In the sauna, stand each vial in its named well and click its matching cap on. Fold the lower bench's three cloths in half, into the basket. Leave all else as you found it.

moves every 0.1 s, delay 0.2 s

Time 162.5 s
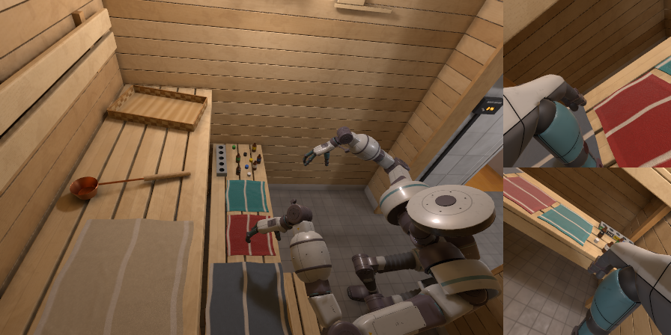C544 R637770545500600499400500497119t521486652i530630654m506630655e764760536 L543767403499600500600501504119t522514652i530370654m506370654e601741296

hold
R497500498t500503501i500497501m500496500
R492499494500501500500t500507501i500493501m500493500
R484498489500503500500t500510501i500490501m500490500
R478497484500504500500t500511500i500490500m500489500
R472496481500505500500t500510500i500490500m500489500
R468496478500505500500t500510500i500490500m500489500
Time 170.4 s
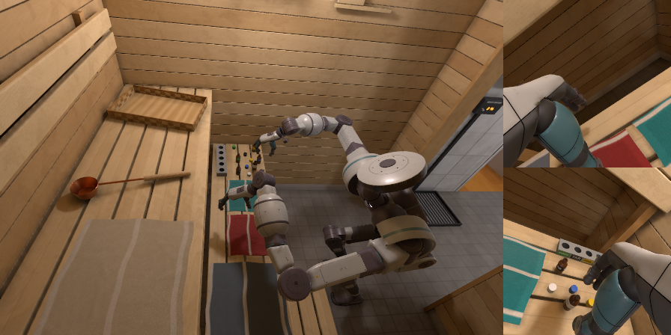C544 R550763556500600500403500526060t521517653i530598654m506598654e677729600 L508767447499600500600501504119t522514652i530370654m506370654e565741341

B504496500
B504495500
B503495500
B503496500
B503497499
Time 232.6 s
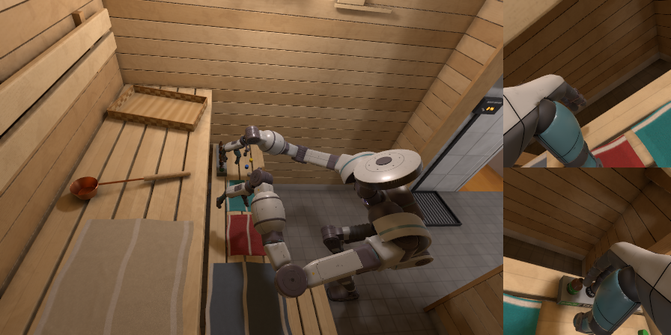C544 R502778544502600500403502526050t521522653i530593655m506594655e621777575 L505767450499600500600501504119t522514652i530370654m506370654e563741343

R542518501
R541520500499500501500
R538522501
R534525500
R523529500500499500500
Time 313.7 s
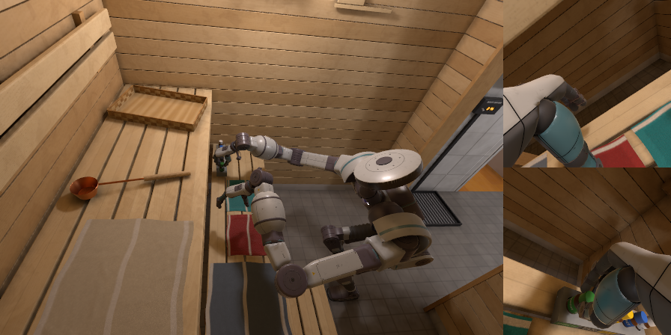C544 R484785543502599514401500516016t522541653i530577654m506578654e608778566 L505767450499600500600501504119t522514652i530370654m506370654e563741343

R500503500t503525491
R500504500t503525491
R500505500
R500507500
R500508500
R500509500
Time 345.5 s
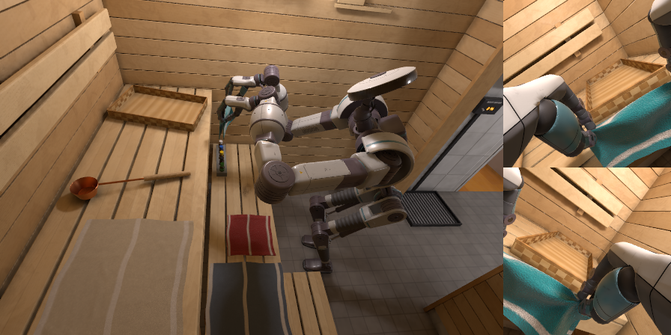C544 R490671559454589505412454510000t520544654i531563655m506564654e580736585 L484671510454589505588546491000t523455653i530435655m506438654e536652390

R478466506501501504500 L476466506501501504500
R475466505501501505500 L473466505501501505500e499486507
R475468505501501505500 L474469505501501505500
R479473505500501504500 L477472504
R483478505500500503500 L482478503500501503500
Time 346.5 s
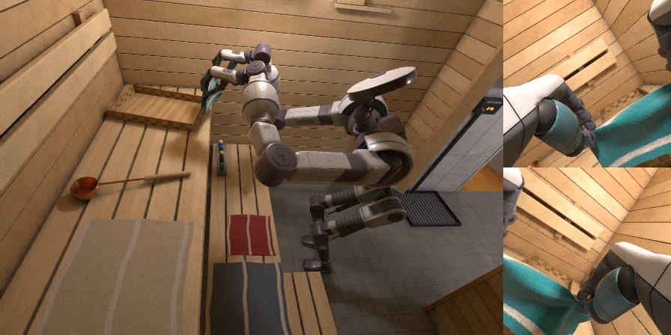C544 R471643564445583507418444511000t520544654i531562655m506564654e566716583 L465643515444583507582556489000t523455653i530435655m506438654e535641397

hold
hold
hold
hold
L500500500
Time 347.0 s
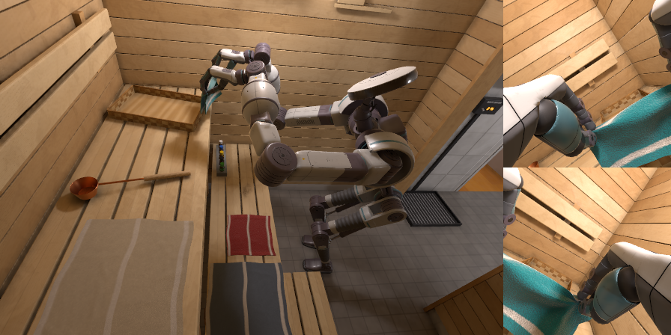C544 R471643564444583507418444511000t520544654i531562655m506564654e566716583 L465643515444583508582556489000t523455653i530435655m506438654e535642396

hold
hold
hold
R495500501 L495500501
R488500501 L489500501
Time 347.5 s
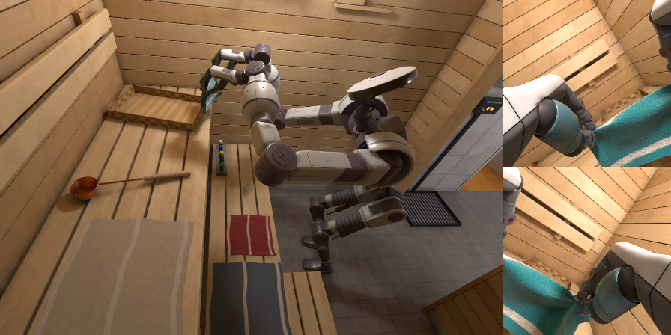C544 R471643564444583507418444511000t520544654i531562655m506564654e566716583 L465643515444583508582556489000t523455653i530435655m506438654e535642396

R480501502500499501500 L480501503500500501500
R473502502500499502500 L473502504501500501500
R467503503499499502500 L467503505501500502500e497505508
R463502503499499502500 L464502505501501502500e497503510
R462501503499499502500 L463501505502501502500e497502512
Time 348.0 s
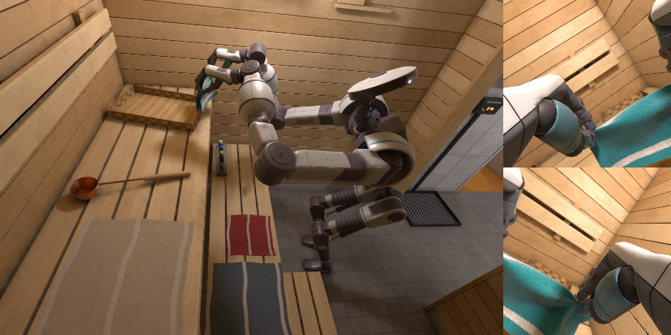C544 R462644565443582506419443510000t520544653i531562655m506564654e564715582 L456644516444582508582557490000t523455653i530435655m506438654e534643400

R462501503499499503500 L462501505502500502500e496505514
R461502504499498503500 L462502506502500502500e496505515
R461503504 L462504507501500502500e496505517
R462503504500499503500 L462503506501500503500e496506517
R462504503 L463505505e496507518
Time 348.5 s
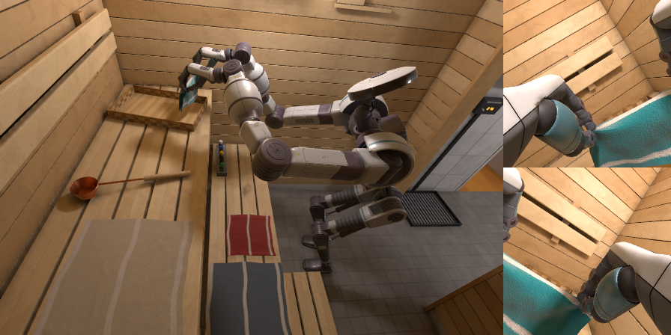C544 R442645567441581503420441509000t520548653i531559654m506563654e560709578 L436645519442581510580559491000t523454653i530435655m506438654e532645408

R462506503500500503500 L463507504501500502500e496507519
R462504504 L462504505501501503500e497502520
R462507504500500502500 L463507504
R462505504500500503500 L463506504500500503500
R462509503 L463509504
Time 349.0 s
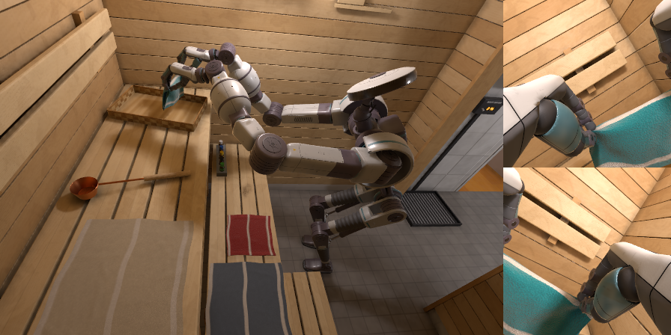C544 R425647569439579503421439509000t520548652i531559654m506563654e556704575 L419647521440579511579561491000t523454653i530435655m506438654e530647416

R462506504501500503500 L462507505501500502500
R465506503e491481498 L465506504501500502500e499501528
R470505502500500502500e494480504 L470505504
R478503503e496483503 L478502503500500502500
R485499502500500502500e497487499 L486499503
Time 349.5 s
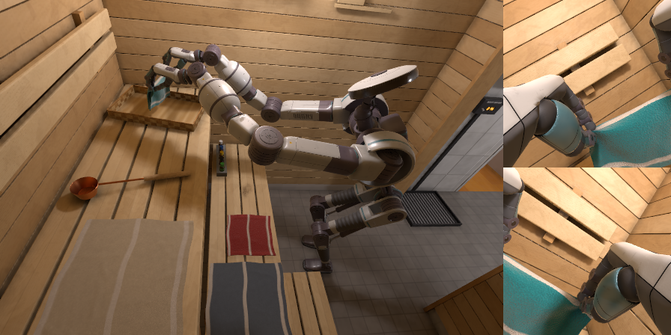C544 R404651571437578503423437508000t520548652i531559654m506563654e551691572 L398651523438578511577563491000t523454653i530435655m506438654e529648433

R493501500 L493501500500500502500
hold
hold
hold
hold
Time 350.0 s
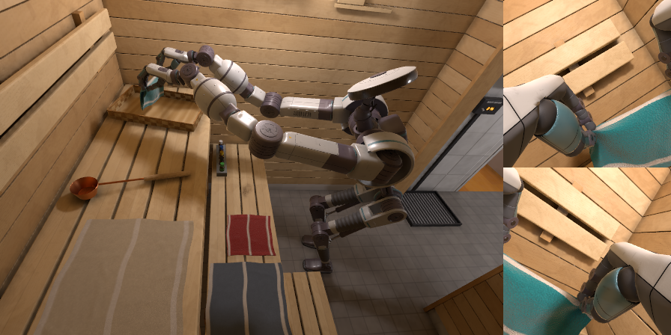C544 R398651572436577503424436509000t520548652i531559654m506563654e550688571 L393651524437577511576564491000t523454653i530435655m506438654e530648437

hold
L500500501
hold
hold
hold
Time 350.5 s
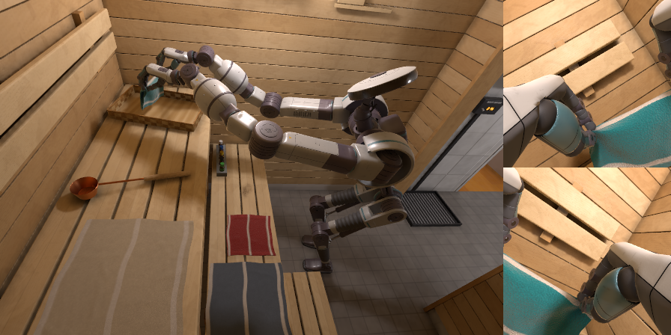C544 R398651572436576503424436509000t520548652i531559654m506563654e550688571 L393651524437576511576564491000t523454653i530435655m506438654e530648438

L500499500
hold
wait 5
R499502501 L500502502
R499505503501501500500 L499505505
R499509504 L499508507499499500500
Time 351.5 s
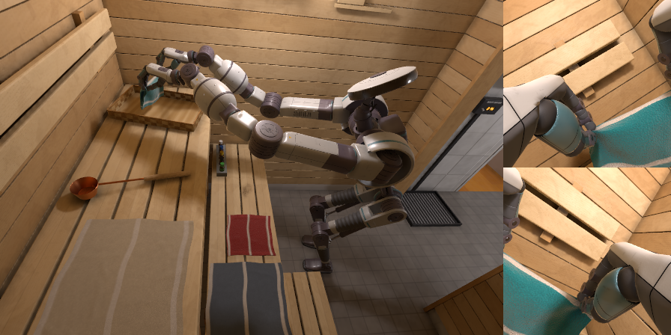C544 R398651572436576503424436509000t520548652i531559654m506563654e550688571 L393651525436576511576564491000t523454653i530435655m506438654e530648438

R498511504501501500500 L499511507
R498513503 L499513505499499500500
R499513501 L499514502
R500514500 L499514501
R500514500 L499514500
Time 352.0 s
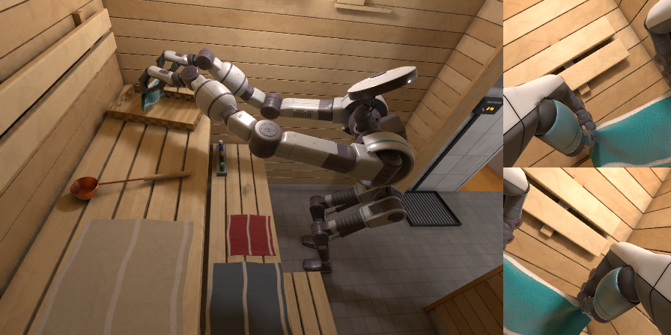C544 R397657573436576505424436509000t520548652i531559654m506563654e551691572 L392657527437577509576564491000t523454653i530435655m506438654e530651441

R499514501 L499514500
R499513501 L499514500
R500511500 L500512500
R500509500 L500508500
R500504500
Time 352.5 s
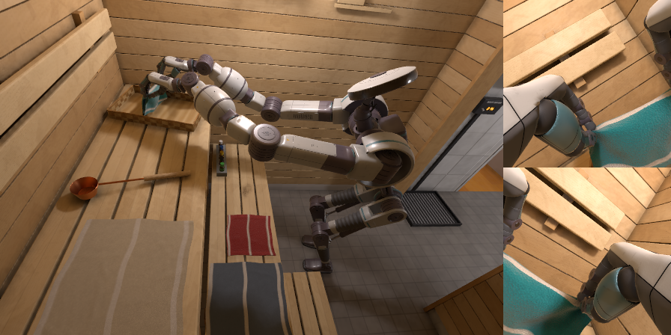C544 R397664574436576505424436509000t520548652i531559654m506563654e552695572 L392664528436577509576564491000t523454653i530435655m506438654e529655441

L500501500
hold
hold
hold
hold
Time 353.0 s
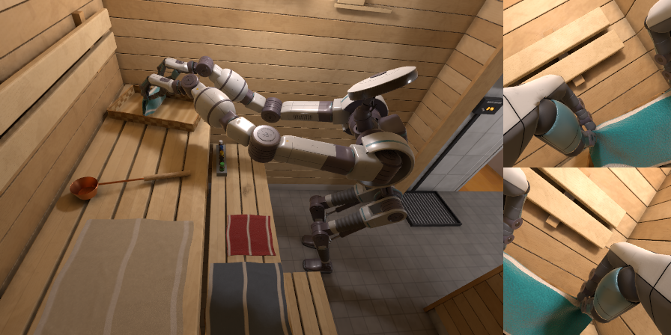C544 R397665574436576505424436509000t520548652i531559654m506563654e552696572 L392665527436577509576564491000t523454653i530435655m506438654e529656441

hold
hold
L500500499
hold
hold
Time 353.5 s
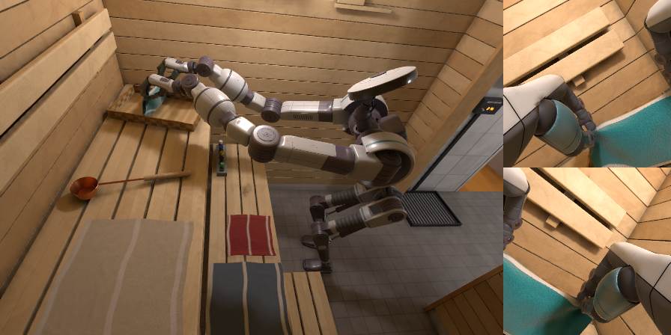C544 R397665574436576505424436509000t520548652i531559654m506563654e552696572 L392665527436577509576564491000t523454653i530435655m506438654e529656440

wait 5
R503501499 L504501499
R508503499 L508502498e498499490
R513505499499499499500 L512504497500501499500e499500483
R515506498 L515505495501501499500e498501479
R517506498499499499500 L517507495501501498500
